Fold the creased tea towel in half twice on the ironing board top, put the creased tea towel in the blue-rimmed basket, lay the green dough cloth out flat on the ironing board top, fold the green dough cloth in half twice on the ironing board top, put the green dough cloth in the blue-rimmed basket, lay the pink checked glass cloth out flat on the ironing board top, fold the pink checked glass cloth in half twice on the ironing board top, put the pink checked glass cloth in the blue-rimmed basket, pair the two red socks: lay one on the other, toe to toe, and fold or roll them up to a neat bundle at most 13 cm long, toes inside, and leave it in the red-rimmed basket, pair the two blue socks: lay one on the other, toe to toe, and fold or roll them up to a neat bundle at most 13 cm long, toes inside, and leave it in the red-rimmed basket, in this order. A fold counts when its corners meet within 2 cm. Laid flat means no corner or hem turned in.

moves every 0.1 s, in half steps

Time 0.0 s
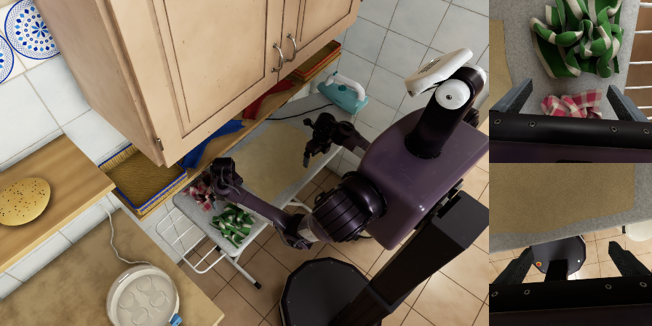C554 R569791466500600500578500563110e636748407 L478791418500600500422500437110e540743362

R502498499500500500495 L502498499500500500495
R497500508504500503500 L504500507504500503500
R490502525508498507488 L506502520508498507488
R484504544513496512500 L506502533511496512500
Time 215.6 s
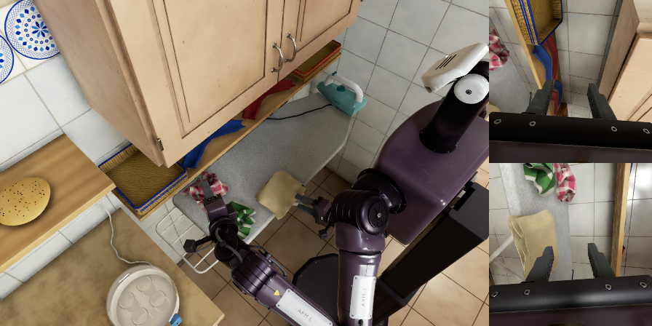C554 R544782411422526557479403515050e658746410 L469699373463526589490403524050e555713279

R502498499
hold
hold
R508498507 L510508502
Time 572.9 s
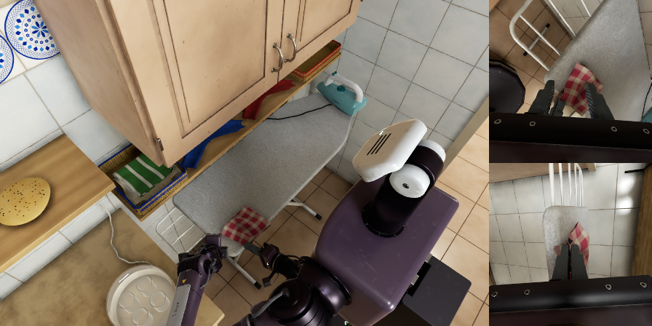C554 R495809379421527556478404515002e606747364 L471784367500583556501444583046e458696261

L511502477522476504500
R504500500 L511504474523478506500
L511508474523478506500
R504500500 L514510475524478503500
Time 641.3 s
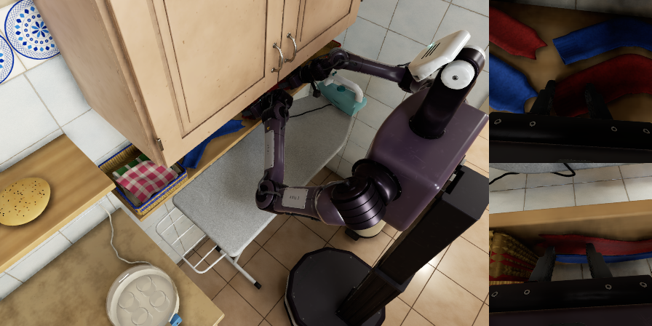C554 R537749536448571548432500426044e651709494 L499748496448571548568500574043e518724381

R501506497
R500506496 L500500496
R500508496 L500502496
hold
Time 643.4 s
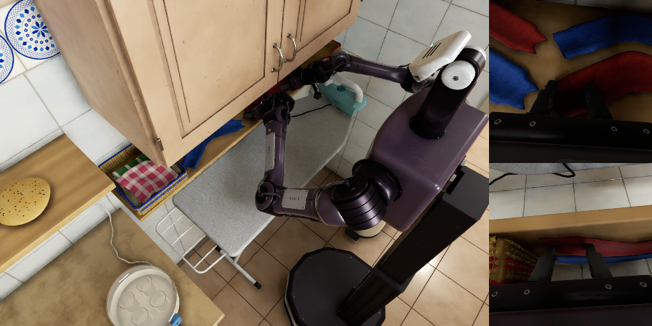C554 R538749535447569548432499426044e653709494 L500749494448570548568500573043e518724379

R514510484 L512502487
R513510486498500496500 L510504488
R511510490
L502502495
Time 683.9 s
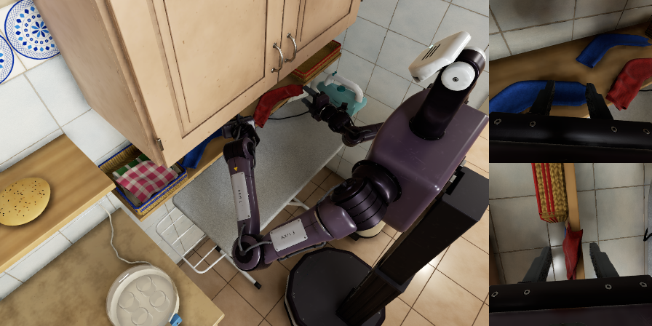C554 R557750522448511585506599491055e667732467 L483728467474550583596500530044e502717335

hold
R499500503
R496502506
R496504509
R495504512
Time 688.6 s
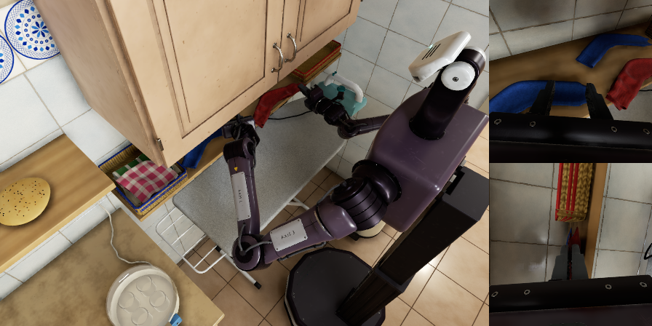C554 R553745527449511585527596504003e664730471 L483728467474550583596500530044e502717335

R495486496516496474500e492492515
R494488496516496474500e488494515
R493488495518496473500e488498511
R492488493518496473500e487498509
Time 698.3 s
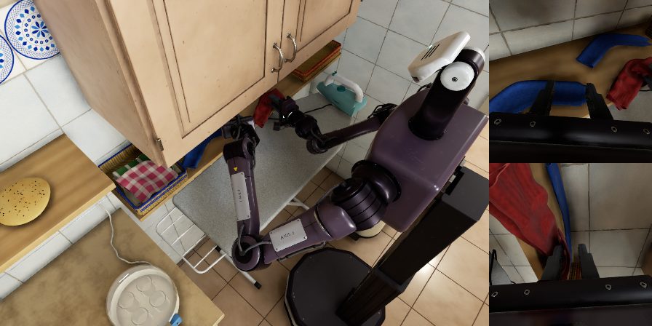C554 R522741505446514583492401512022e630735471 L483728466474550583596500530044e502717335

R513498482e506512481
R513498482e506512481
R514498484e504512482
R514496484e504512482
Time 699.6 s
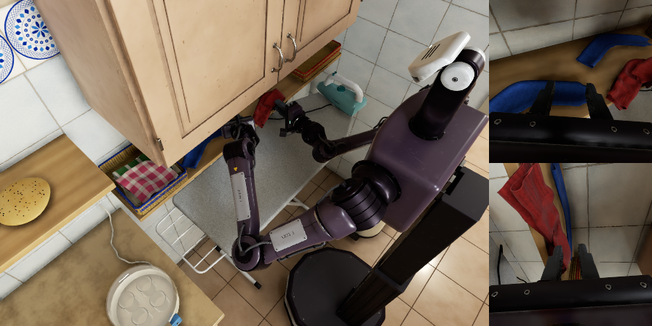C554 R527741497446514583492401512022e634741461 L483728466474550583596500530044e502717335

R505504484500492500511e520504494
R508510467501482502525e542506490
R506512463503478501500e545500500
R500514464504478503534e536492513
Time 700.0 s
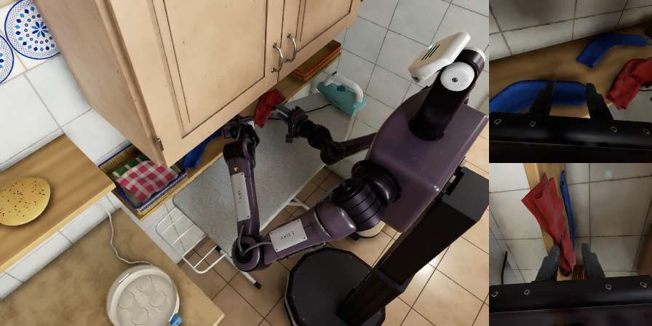C554 R527743491435513575491401509039e642742460 L483728466474550583596500530044e502717335

R491520464502478504500
R483526466501478502519
R478528466501478502500
R475526468501480502505
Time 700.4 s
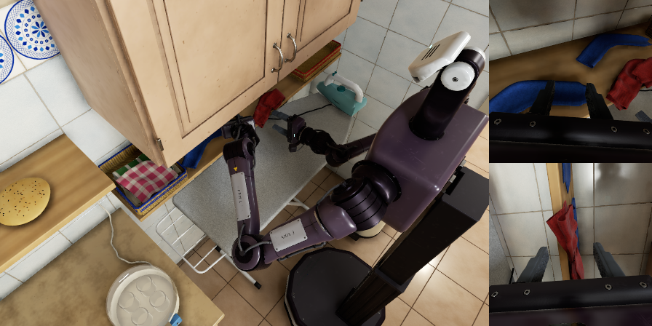C554 R523749483424511564492401507070e646740463 L483728466474550583596500530044e502717335

R475522472500480500500
R477516480500482500500
R488510490500488500500
hold
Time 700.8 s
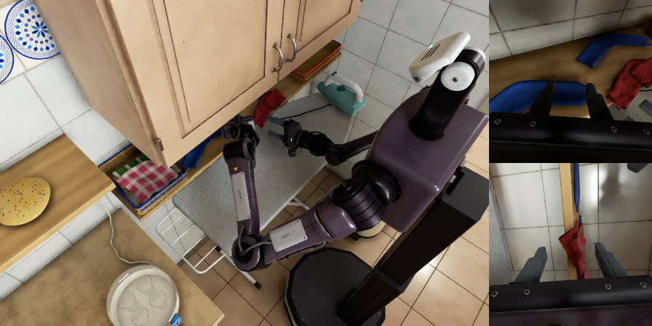C554 R518753480417511555491401506070e647739465 L483728466474550583596500530044e502717335

hold
R502496499
hold
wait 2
R500496500
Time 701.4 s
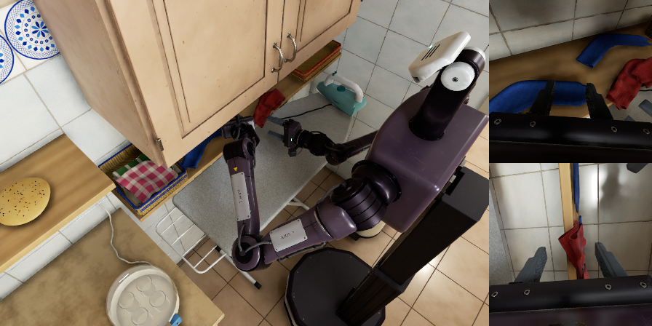C554 R518752480417511555491401506070e647738465 L483728466474550583596500530044e502717335

hold
hold
hold
R513502507498504496500
R524506517496506493500
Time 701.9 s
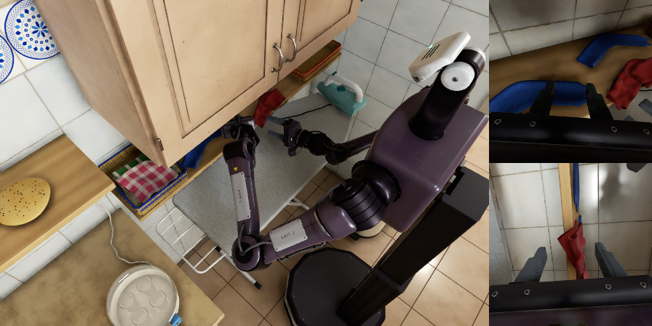C554 R519752480418512556490401507070e647738465 L483728466474550583596500530044e502717335

R531508522494506492500
R535508525493508490500
R535510525493508490500
R534512527492508488500
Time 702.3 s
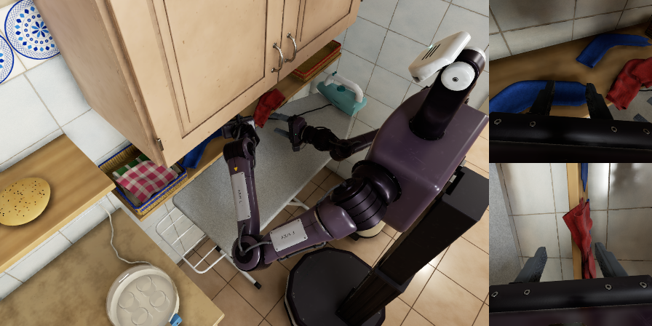C554 R526754486422521559483402513070e652737467 L483728466474550583596500530044e502717335

R535514529489510488500
R534514532489510488500
R527514531489508488500
R517512529489508488500
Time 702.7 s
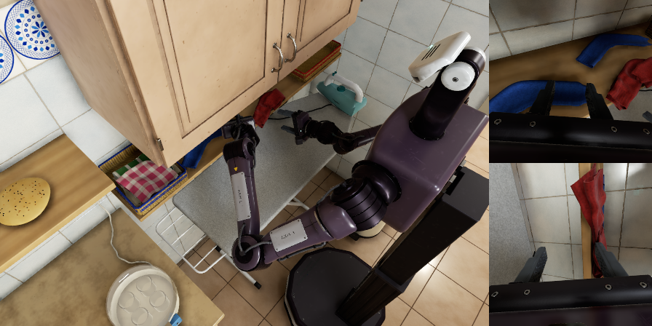C554 R532758493429533562475406522070e656734469 L483728466474550583596500530044e502717335

R501508524494506492500
R489502522
R490500512
hold
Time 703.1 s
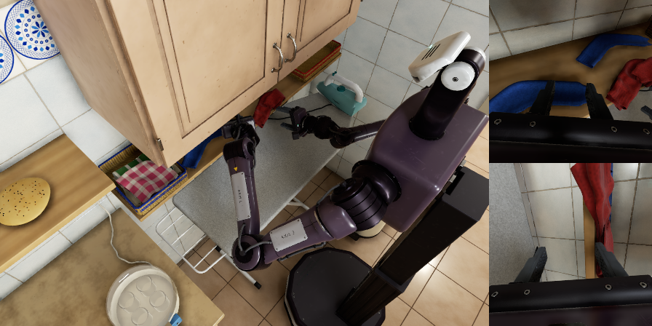C554 R531759498432538563472407525070e655734470 L483728467474550583595500530044e502717335

hold
hold
hold
hold
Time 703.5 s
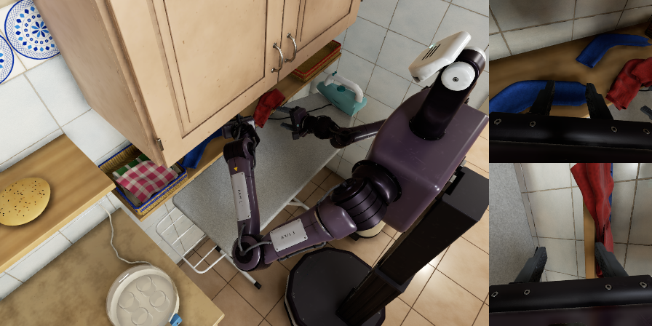C554 R531759498432538563472407525070e655734470 L483728466474550583595500530044e502717335

hold
R502500499
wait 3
R500498500
R498496501
R497494504e494496510
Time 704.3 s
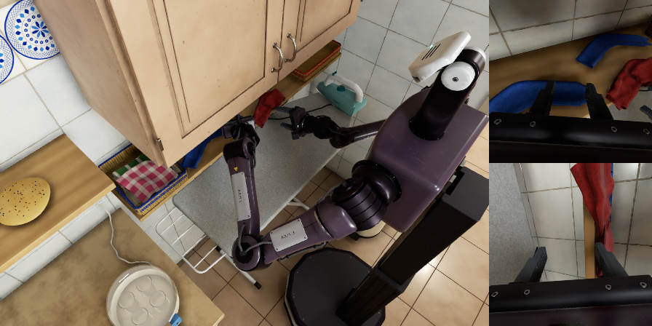C554 R531759498432537563472407525070e654734470 L483728466474550583596500530044e502717335

R497496504
R497496504
R497496504
R497496504
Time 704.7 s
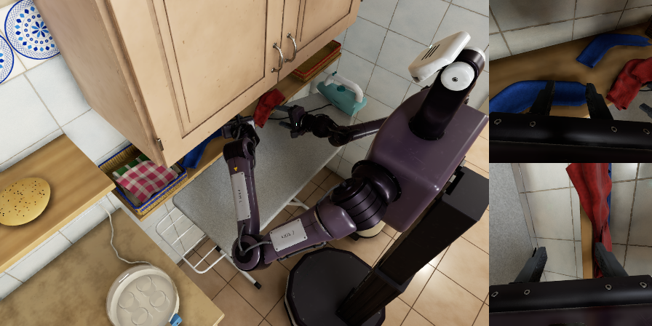C554 R529759499432538563472407525070e653734471 L483728466474550583596500530044e502717335

R497496504
R497496504
R497496504
R496496502
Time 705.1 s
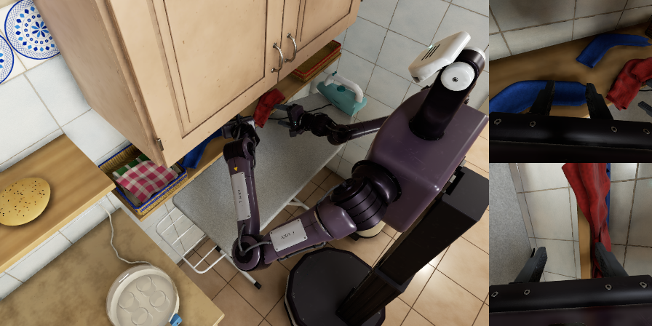C554 R528758500432537563472407525070e653734471 L483728466474550583596500530044e502717335

R496496502
R497496504
hold
hold
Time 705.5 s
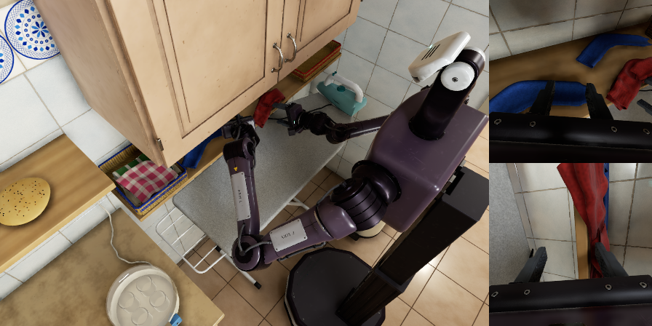C554 R527758501432537563472407525070e652734472 L483728466474550583596500530044e502717335

R502498499
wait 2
R502496499
R500496500
R498494501
R498494501
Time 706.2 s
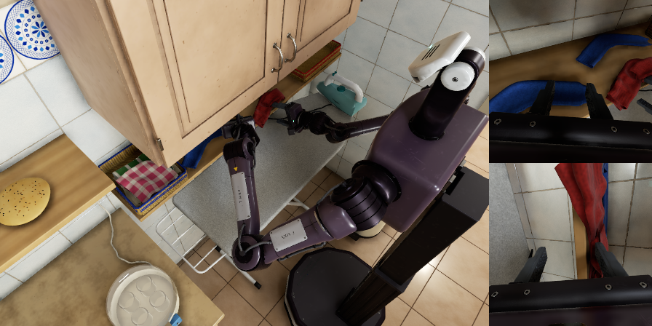C554 R527757502432537563472407525070e651734472 L483728466474550583596500530044e502717335

R499494503
R501494502
R501494502
R498494501
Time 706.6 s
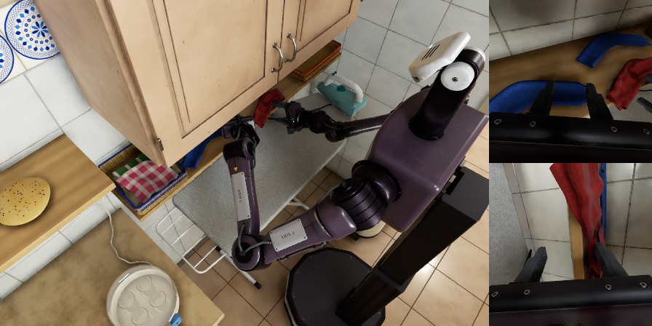C554 R526756502432537563472407525070e651734472 L483728466474550583596500530044e502717335

R498494501
R500494500
hold
hold
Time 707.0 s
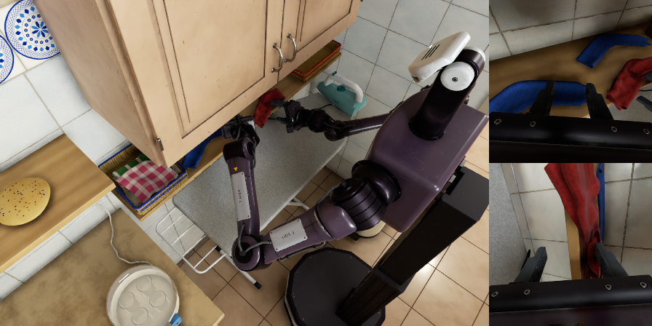C554 R526755503432538563472407525070e651734472 L483728466474550583596500530044e502717335

hold
R510494493
R518490486
R520488478502498504500
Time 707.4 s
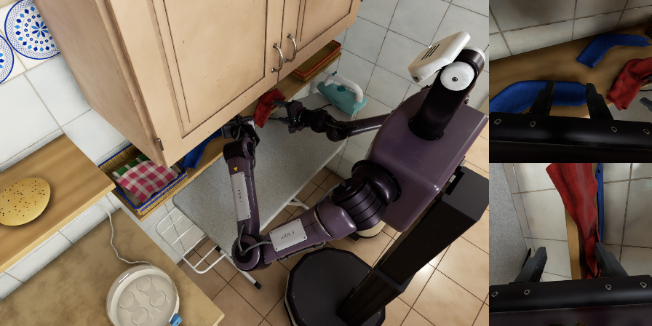C554 R528754501432537563473407525070e652733472 L483728466474550583596500530044e502717335

R521488471505496506500
R520492469509496509500
R513494469510494511500
R501496470510494511500
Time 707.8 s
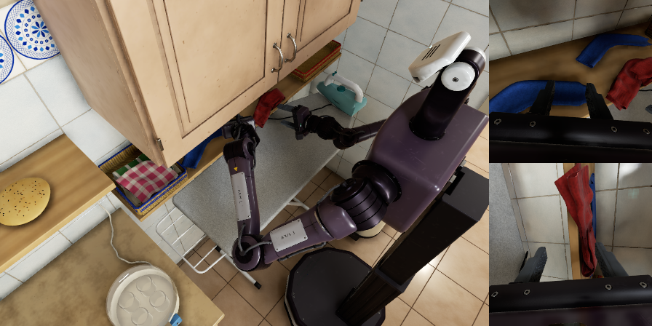C554 R531752494427528562478404518070e656733471 L483728466474550583596500530044e502717335

R490496471508494512500
R481496467508492512500
R477496467510492511500
R474496466507492510500
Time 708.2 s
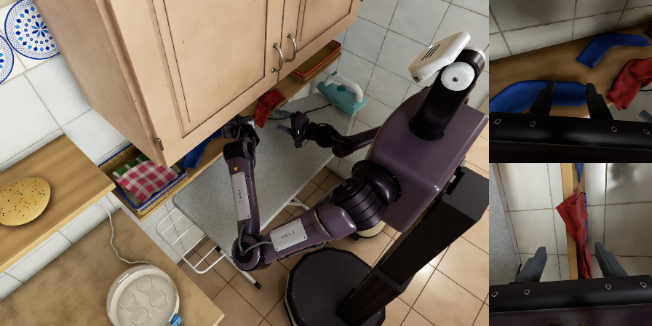C554 R526752487421518559485402511070e654735468 L483728466474550583596500530044e502717335

R473498469507494510500
R472500472506494508500
R474500475503494505500
R479500481502496504500
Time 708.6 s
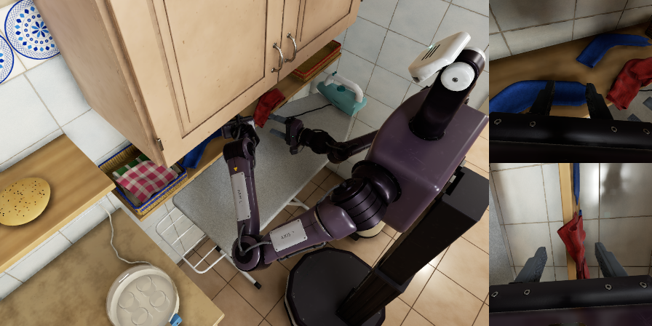C554 R520752481418512556490401507070e649738466 L483728466474550583596500530044e502717335

R483500484502496504500
hold
hold
R502500499
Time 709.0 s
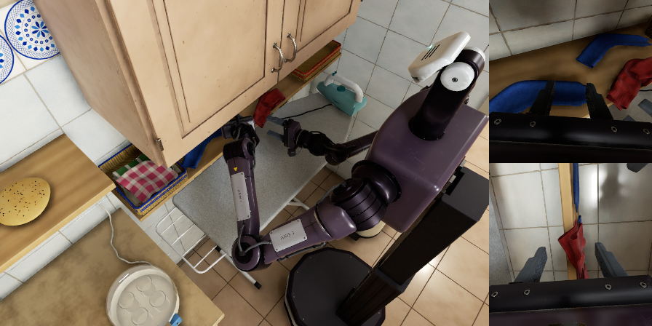C554 R518752480417511555491401506070e647739465 L483728466474550583596500530044e502717335

R502500499
R504498500500500500505
R513496509497502495500
R523496520493504490514
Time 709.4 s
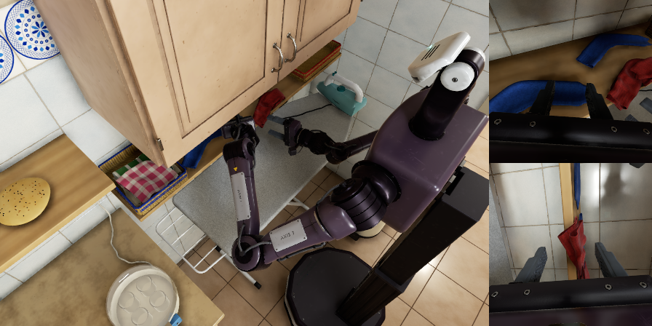C554 R519752482418514556489401508074e648738465 L483728466474550583596500530044e502717335

R532494528488506486500
R536494536486508482512e519482524 L504498500
R531494534486510482500e512482523
R526494534486510482506e506486517
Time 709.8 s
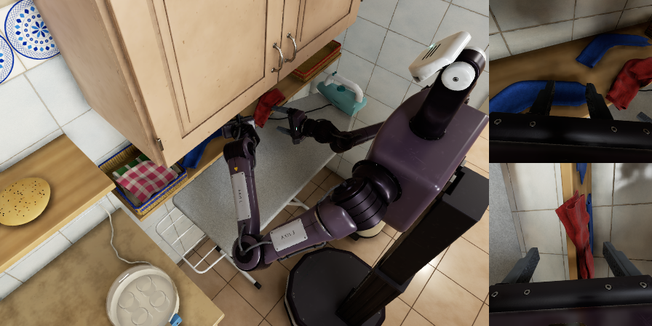C554 R526751489425530559477405519099e652735470 L483728467474550583596500530044e502717335

R518496531486508482500
R511496530486506482500
R504494534487506484500
R496496540488504486505
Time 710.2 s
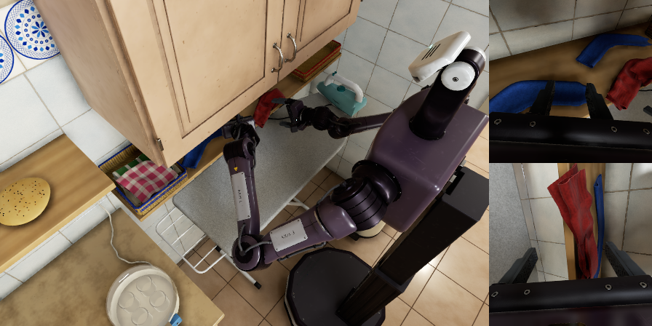C554 R527750497432545558466411530105e652733472 L483728466474550583596500530044e502717335

R489498544488504486500
R486500543486504487500
R482502539486504487500
R478508531489502488500
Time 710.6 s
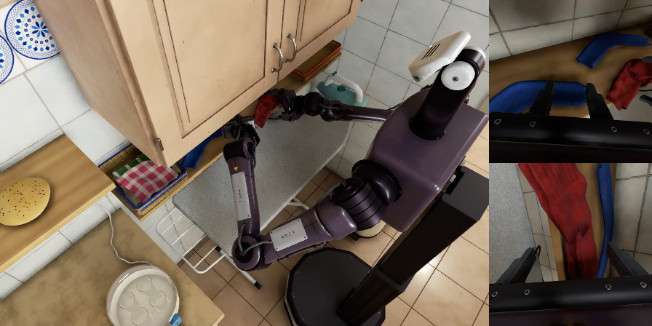C554 R523751507440558555458418539105e647736470 L483728467474550583596500530044e502717335

R478516523494500492500
R482524514495500494500
R492526506
R499524503
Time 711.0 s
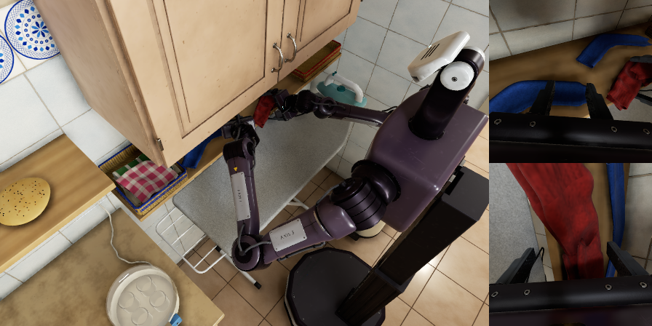C554 R520757510442562553454421542105e640738467 L483728466474550583596500530044e502717335

R503514501
hold
hold
R504498495
R506498495
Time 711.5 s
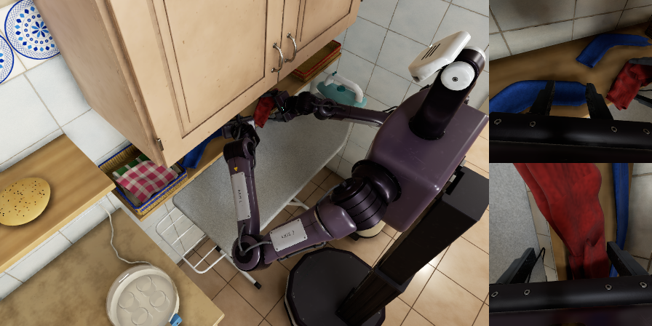C554 R520758510442562553455421542105e641738467 L483728466474550583596500530044e502717335

R508498494
R509498491
R511498490
R510500493
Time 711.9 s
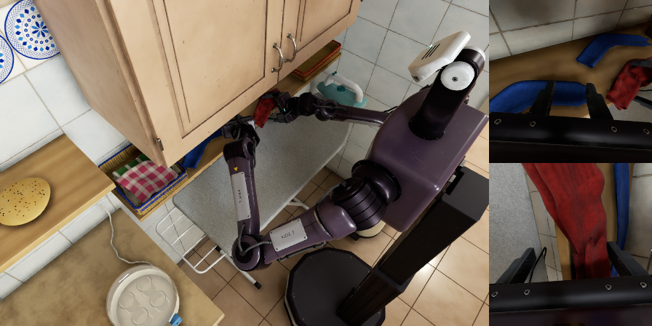C554 R521758508442562553455421542105e642737467 L483728466474550583596500530044e502717335

R510500493
R510498493
R510498493
R510498493
